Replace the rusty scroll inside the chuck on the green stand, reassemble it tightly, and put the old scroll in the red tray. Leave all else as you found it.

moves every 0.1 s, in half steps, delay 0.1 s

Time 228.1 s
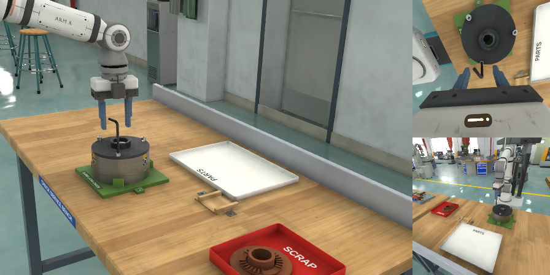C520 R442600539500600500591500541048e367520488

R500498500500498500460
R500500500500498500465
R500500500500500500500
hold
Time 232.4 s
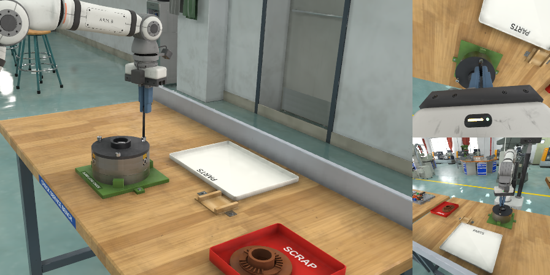C520 R458598567499600498587500450005e388530508

R503502500501516502500
R498500504500454500500
R500500503500486500500
R506500500500548500500
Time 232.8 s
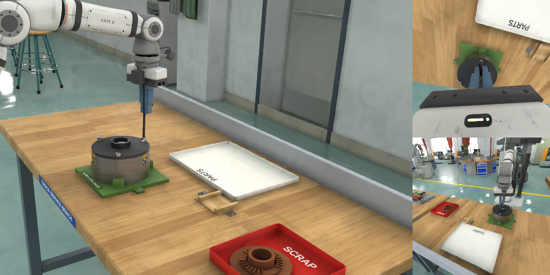C520 R458598567498600498584500445005e388530508

R503502500502520499500
R498502504502460499500
R497504503502470499500
R502504499502516499500
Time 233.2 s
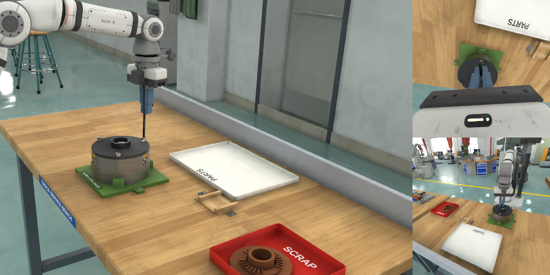C520 R458598567498600497582500443005e389530508

R503504497502528499500
hold
hold
R502500499500516500500
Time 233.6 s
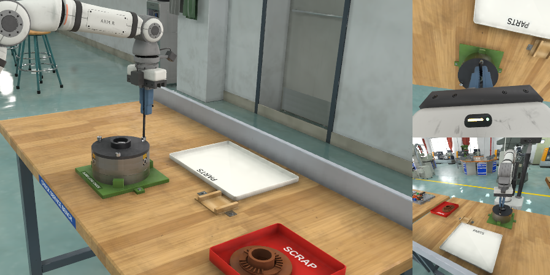C520 R458599567498600498576500436005e389530508

R502500499500532500500
R500500497500538500500
R500502497500536500540
R500502497500524500500
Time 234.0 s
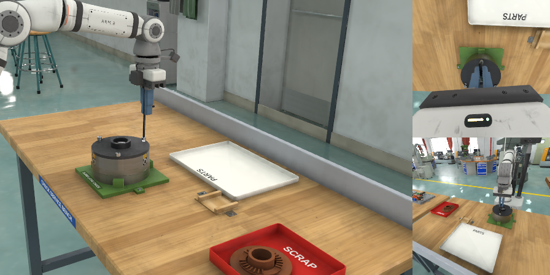C520 R459599567498600498564500423005e389530508

hold
hold
hold
hold
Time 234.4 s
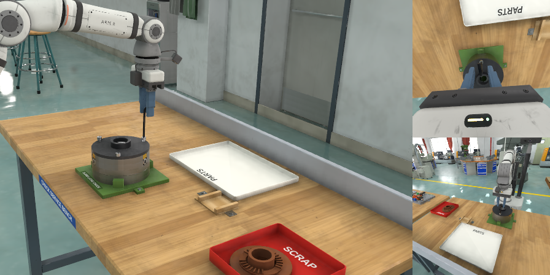C520 R459599566498600499555500417034e389530508

hold
hold
R504500499500500500521
R529498488502500499500
R552498478502498496500
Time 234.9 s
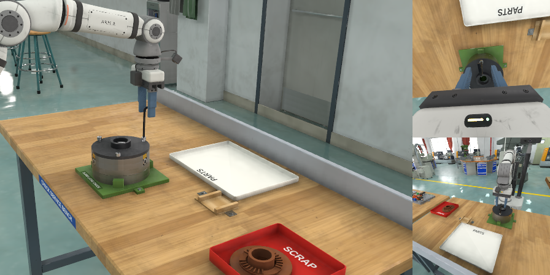C520 R459599566498600499555500417045e389530508

R554498471502494496500
R537500470502490499500
R515498460502486499500
R499500450500482500500
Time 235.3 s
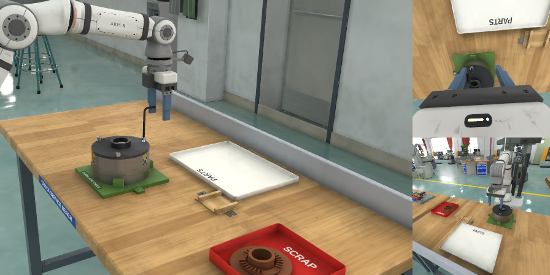C520 R468599561499600500559500419066e394532507

R476498452500480500500
R459500462500480500500
R448498487499480498500
R450498512499480498500
